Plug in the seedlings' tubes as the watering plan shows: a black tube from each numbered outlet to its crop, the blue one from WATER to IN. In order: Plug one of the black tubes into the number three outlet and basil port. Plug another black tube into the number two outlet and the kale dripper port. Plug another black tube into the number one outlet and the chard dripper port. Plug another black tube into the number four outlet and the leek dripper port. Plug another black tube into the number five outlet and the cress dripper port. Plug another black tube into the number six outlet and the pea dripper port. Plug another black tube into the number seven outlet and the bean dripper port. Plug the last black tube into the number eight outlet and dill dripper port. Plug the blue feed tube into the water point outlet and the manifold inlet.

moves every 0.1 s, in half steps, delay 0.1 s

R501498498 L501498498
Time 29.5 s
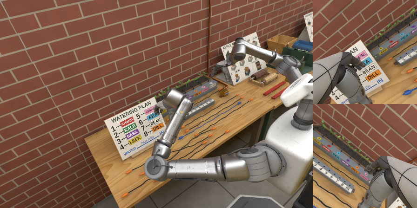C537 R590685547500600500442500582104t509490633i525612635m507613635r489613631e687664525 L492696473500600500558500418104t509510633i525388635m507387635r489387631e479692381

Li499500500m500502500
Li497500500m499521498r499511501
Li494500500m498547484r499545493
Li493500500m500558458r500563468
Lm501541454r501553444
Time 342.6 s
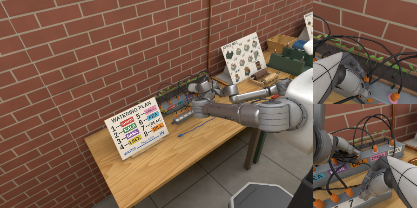C537 R571741562430571497501505600000t519546621i520555623m507547574r489544566e693704524 L556730589534569564591495458002t518462622i519437624m507451567r489453560e543677461

Rt501507496i502493495m500500497r500501497 L500508497t503477490
Rt500501499i501499499m500500497r500501497 L500512497t503477490
Rt500498500i501503500m500500497r500501497 L500516497t503477490
Rt500498500m500501498r500501499 L500520497t503477490
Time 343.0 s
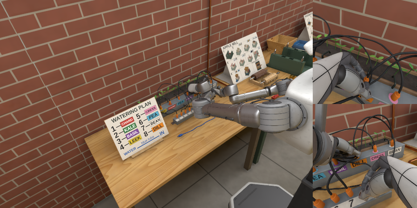C537 R571741562430571497501505600000t519544621i521556622m507547570r489545562e693704524 L556731589534569564591495458002t518462622i519437624m507451567r489453560e543678461

Ri500501500m500501501r500500501 L500522497t503477490
Rt501504499i501496498m500500503r500499503 L500526497t503477490i505522487
Rt499494502i499505502m499499511r501497510 L501528498t503477490
Rt500497502i499502502 L500530500t503477490
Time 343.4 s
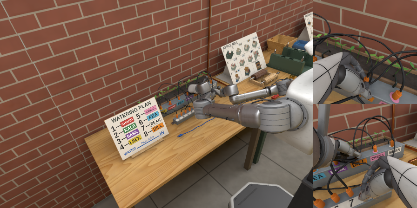C537 R571741562430571497501505600000t519544620i521557622m507548571r489545563e693704524 L556732589533569564591495458002t518462622i519437623m507451567r489453560e545679461

Rt500498502i499501502r500499506 Lt503477490
L500522497t503476490
Rt501503500i500497500 Lt503476490
Rt500502499i499500499 Lt503477490
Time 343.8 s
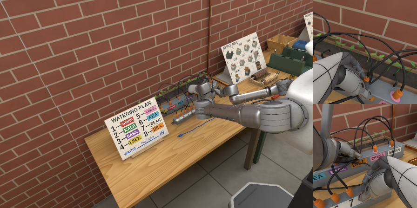C537 R571741562430571497501505600000t518541623i520559624m506547580r489543571e693704524 L556733589533570564591496458002t518462622i519437623m507451567r489453560e545679461

Rt502509496i501492495m500500498r500500499 Lt503477490
Rt503516492i503485489m500500496r500500497 Lt503476490
Rt504520490i504481487r500500497 L500516497t503476490
Rt503513494i503487492m500500497r500500497 L500504497t503476490
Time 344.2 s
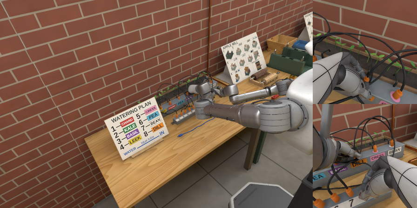C537 R571741562430571497501505600000t519545621i520556622m506547578r489543570e693704524 L556733589533569564591496458002t518462622i519437623m507451567r489453560e545679461

Rt502509496i502491494 L500498497t502479491i504520489m500501501r500501501
Rt499496500i500505499m500500501r500500501 Lt501490496i502509495m500501505r500502504
Rt497480502i498520502m500500502r500500503 Lt499502499i500497499m499501508r500501506
Rt496475502i497525503m500500502r500500504 Lt499507500i499492500m499501511r501503508
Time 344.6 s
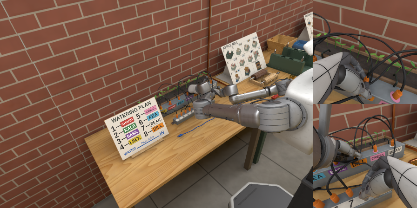C537 R571741562430571497501505600000t519544620i520559621m507547576r489543568e693704524 L556733589533570564591495458001t518462622i519437624m507452570r489455563e544679461

Rt497481501m500500502 Lt499508500i499492500m500502506r501502509
Rt499492500i499508500m500500503 Lm500501504r500501508
Lt500502500i500499500m500500502r500499506
Ri500499500 Li500501500
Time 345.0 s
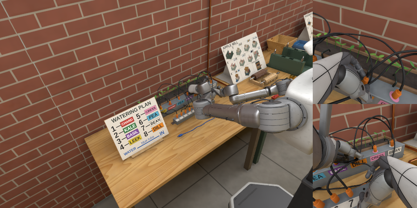C537 R571741562430571497501505600026t515522622i517581624m507547579r489543571e693704524 L556732589533569564591495458012t516469622i518429623m507454579r489457572e544679461

Rt500501500i500498500
Lr500499500
Lr500500499
Ri500499500
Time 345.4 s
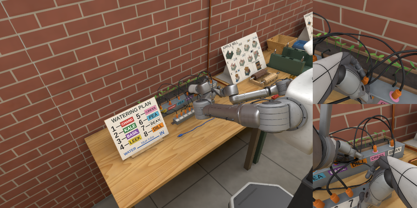C537 R571741562430571497501505600024t515523622i517580624m507547580r489543571e693704524 L556732589533569564591495458012t516469622i518429624m507453580r489456574e544679461

L496500495r500500498
R500494497i500499500 L493496492
R500490497 L490492487
R500484497t500501500i500499500 L486488479r500500499e475492486
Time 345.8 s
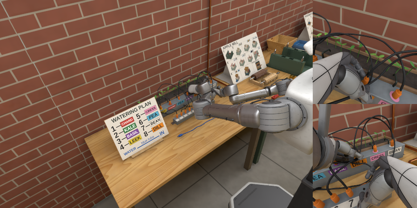C537 R571741562430571497501505600024t515523622i517579624m507547580r489543571e693704524 L556732588533569564591495458012t516469622i518429624m507453580r489456572e544679460

R502480497 L483480469e463488479
R508474496 L478472463e456486472
R515470494 L474462458e451482468
R522464491 L476452456e450474467
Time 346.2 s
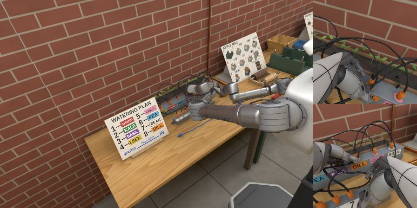C537 R572736562430571497501505600022t515524622i517578624m507547580r489543571e696702526 L552728582534569564591494458012t516469622i518429624m507453580r489457571e533676454

R529462489 L477440457e451466468
R537460488 L479432459t500499500e453460472
R545458487 L481424463e457454474
R551456486 L483420467e459450474
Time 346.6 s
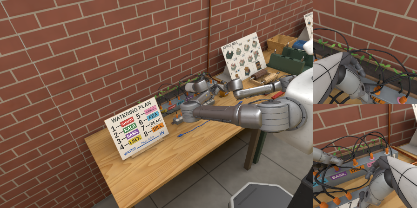C537 R579728560430571497501505600022t515524622i517578624m507547580r489543571e704699528 L548716574534568564591494458012t516469622i518429624m507453580r489456571e523668447

R554456486 L485416471e466446482
R555458484 L489418471e471448483
R554462486 L496424479e479450489
R547466488 L504438488
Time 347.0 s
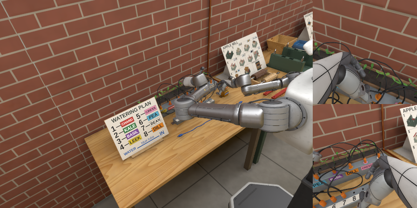C537 R591719557430571497501505600022t515524622i517578624m507547580r489543571e715694529 L545699568534568564591494458011t517469622i518429624m507453580r489456571e516657442

R537470491 L510454497
R530476490 L515470507
R523482493 L517484511
R516486495 L516492509
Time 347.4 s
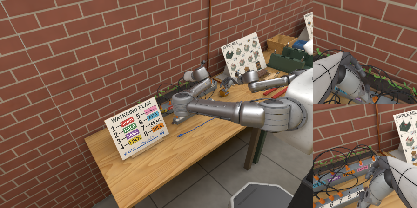C537 R598713555430571497501505600022t515524622i517578624m507547580r489543571e722691529 L547691568534569564590494458011t517469622i518429624m507453580r489456571e516653444

R509490494 L511496506
hold
R500498497
hold
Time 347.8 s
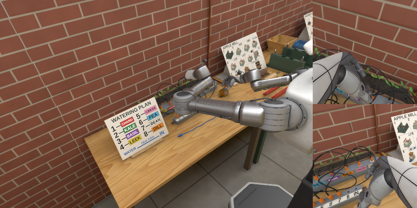C537 R600712555430571497501505600022t515524622i517578624m507547580r489543571e723690529 L549690570534569564590494458011t517469622i518429624m507453580r489456571e517653446

hold
R497486498501498498500t500503500i500497500
R494472498504494495500t500504500i500495499m500500499r500500499e489472521
R488452499506488489500t500500501i500499500m500500501r501500500
R483434499507482485500t500502500i500498500m500500501r500501500
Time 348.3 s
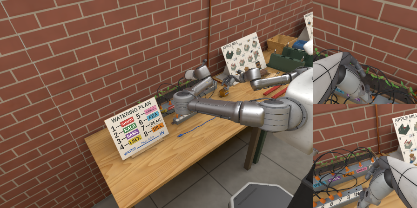C537 R599708555432573496498503600018t516527622i517574623m507547580r489543571e721685533 L549690570534569564590494458011t517469622i518429624m507453580r489456571e517654446

R479416504509478482500t500500501i500501500m500500501r500500501
R476408509511476479500t500501500e465404549
R479418524513474477500 L501498496
R481440541513472477500
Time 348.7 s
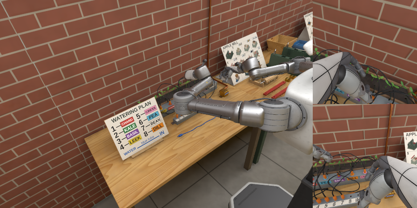C537 R595692557444582492481497598018t516527623i517575623m507547581r489543572e715666543 L549690570534569564590494458011t517469622i518429624m507453580r489456571e517653446

R486478555511472476500
R489512564513472477500
R491544564513474477500
R492570557513474477500
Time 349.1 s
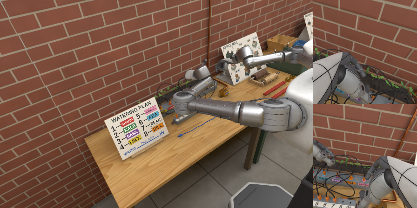C537 R592690569462592489460494592018t516527622i517575623m507547581r489543572e711657546 L549690570534569564590494458011t517469622i518429624m507453580r489456571e517653445

R490588546513472477500
R489598537514472478500e460518502
R489604534514474478500
R489606531514474478500
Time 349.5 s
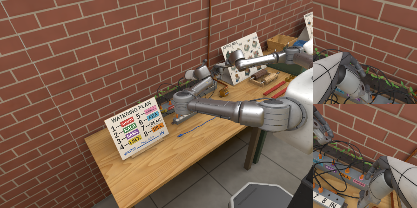C537 R591709580481598492441495581018t516527622i517575623m507547581r489543572e703660546 L549690570534569564590494458011t517469622i518429624m507453580r489456571e517653445

R489602527513476480500
R492596524511478483500
R494582518508482486500
R496564512507488490500e464520495
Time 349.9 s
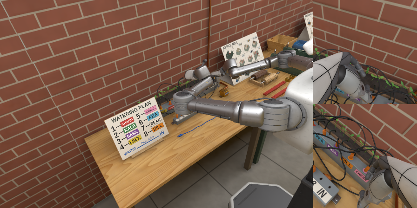C537 R589728586495600497429498570018t516527622i517575623m507547581r489543572e696665546 L549690570534569564590494458011t517469622i518429624m507453580r489456571e517653445

R499544504506494495500
R500526500
R502512497501500498500
hold
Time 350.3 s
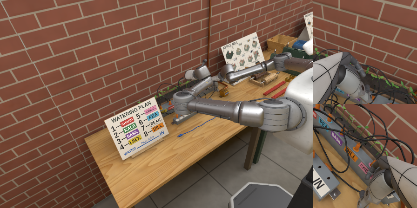C537 R589739588500600500425500566018t516527622i517575623m507547581r489543572e692668545 L549690570534569564590494458011t517469622i518429624m507453580r489456571e517653445

hold
hold
R500506497
R500516497
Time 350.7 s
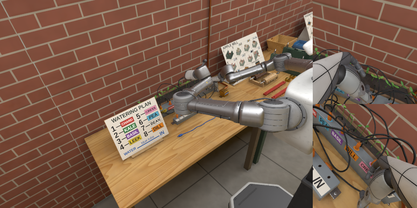C537 R589740588500600500425500566018t516527622i517575623m507547581r489543572e691668545 L549690570534569564590494458011t517469622i518429624m507453580r489456571e517653445

R501528498
R501536498
R502536497
R503538500i500501501
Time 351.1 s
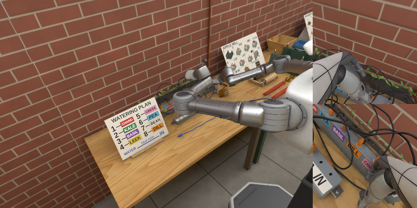C537 R589745588499600501424498565017t516527622i518574623m507547581r489543572e691673543 L549690569534568564590494458011t517469622i518429624m507453580r489456571e517653445

R500538503
R497522500
R500512500
R501506498t501502500i500498500
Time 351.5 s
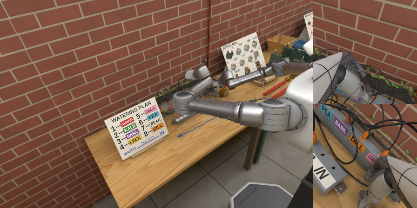C537 R589752588499600501424499565017t516527622i518573624m507547581r489543572e689676542 L549690569534569564590494458011t517469622i518429624m507453580r489456571e517653445

R500504500t501505500i500495500
Rt501505500
Rt501505500i501495500
Rt501505500i501495500
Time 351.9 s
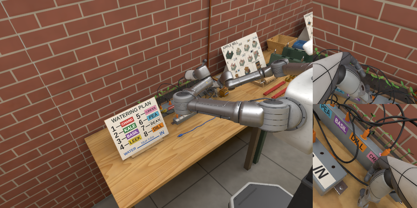C537 R589753588500600500425500566010t516531622i518569624m507547581r489543572e689677542 L549690570534569564590494458011t517469622i518429624m507453580r489456571e517653445

Rt501505500i501495500
R502496497t501505500i500495500
Rt501505500i500495500
Rt501505500i500495500
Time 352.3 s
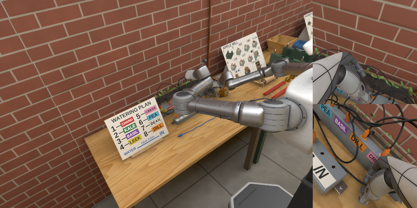C537 R589752588500600500425500566000t518538622i519562624m507547581r489543572e689676542 L549690570534569564590494458011t517469622i518429624m507453580r489456571e517653445

Rt501505500i501494500
Rt501505500i501494499
Rt501505500i501494499
Rt501506500i501494498
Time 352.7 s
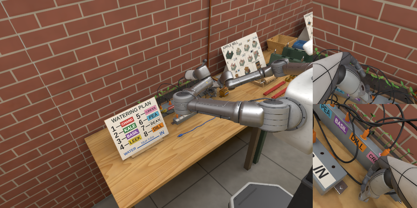C537 R589752588500600500425500566000t518542623i520558625m507547581r489543572e689676542 L549690570534569564590494458011t517469622i518429624m507453580r489456571e517653445

Rt501506499i500497498
Rt501510496i501489494m500500498r500500498
Rt503519491i504481488m500500496r500500497
Rt503526486i506475482r500500497
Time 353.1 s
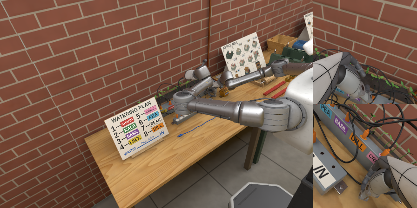C537 R589752588500600500425500566000t518543624i519557625m507547579r489543570e689676542 L549690570534569564590494458011t517469622i518429624m507453580r489456571e517653445

Rt504526486m500500496r500500497
Rt503525486m500500497r500500497
Rt503525486m500500497r500500497
Rt503525487m500500497r500500497
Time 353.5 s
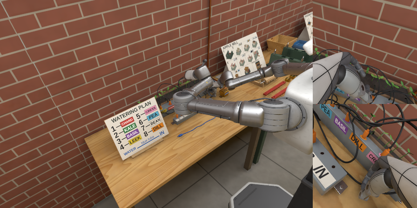C537 R589752588500600500425500566000t518544623i519557625m507547574r489543566e689676542 L549690570534569564590494458011t517469622i518429624m507453580r489456571e517653445

Rt503525487m500500497r500501497
R500496497t503525487m500500497r500501497
R500492497t503525486m500500497r500501497
R501486498t503525486m500500497
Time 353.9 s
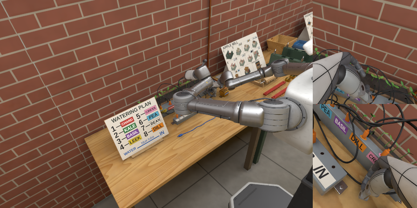C537 R589752588500600500425500566000t518544623i519557625m507547571r489544562e689676542 L549690570534569564590494458011t517469622i518429624m507453580r489456571e517653445

R502480497500498500500t503525486m500501498r500501498
R504474498500494500500t503525486m500501498
R506468499500490500500t503525486m500501499r500502499
R508464499500486500500t503525486
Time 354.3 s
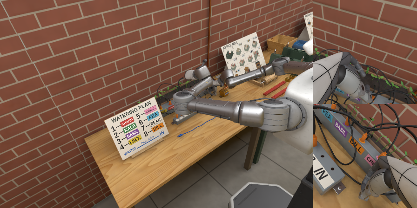C537 R590747588500600500422500563000t518544623i519557625m507548568r489546560e691673543 L549690570534569564590494458011t517469622i518429624m507453580r489456571e517653445

R511458499500482500500t503525486e509458514
R513454500500478500500t503525486e511450516
R513450500499474502500t503525486e508446516
R514450498499470502500t503525486
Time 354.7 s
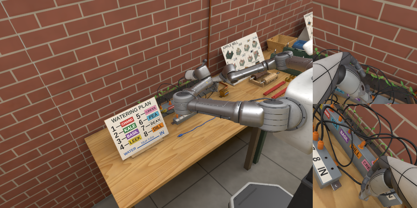C537 R592738589500600501413499549000t518544623i519557625m507548568r489547560e695663546 L549690570534569564590494458011t517469622i518429624m507453580r489456571e517653445

R516452495498466499500t503525486
R516454492498464499500t503525486
R514456491498462499500t503525487
R514460488498462499500t503525487
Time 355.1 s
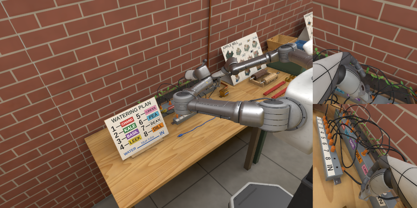C537 R595730588500600500404499528000t518544623i519557625m507548568r489547560e697654548 L549690570534569564590494458011t517469622i518429624m507453580r489456571e517653445

R511466486500462500500t503525487
R509476482500460500500t503525486
R507486480498460499500t503525486
R506496479498462499500t503525486
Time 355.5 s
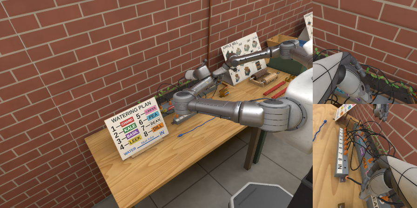C537 R598724585499600501400499496000t518544623i519557625m507548568r489547560e698649549 L549690570534569564590494458011t517469622i518429624m507453580r489456571e517653445

R504506478498462499500t503525487
R503516477498462499500t503525487
R501526476498462499500t503525487
R501532476498462499500t503525486
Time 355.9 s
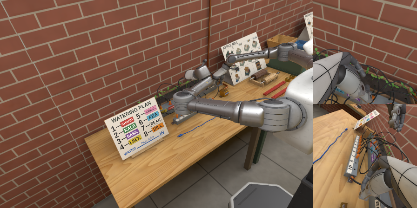C537 R598726581499600500404499472000t519544623i519557625m507548568r489547560e696652548 L549690570534569564590494458011t517469622i518429624m507453580r489456571e517653445

R501540476498462499500t503525486
R500544477500464500500t503525486e450532492
R499546479500468500500t503525487
R499544482501472498500t503525487
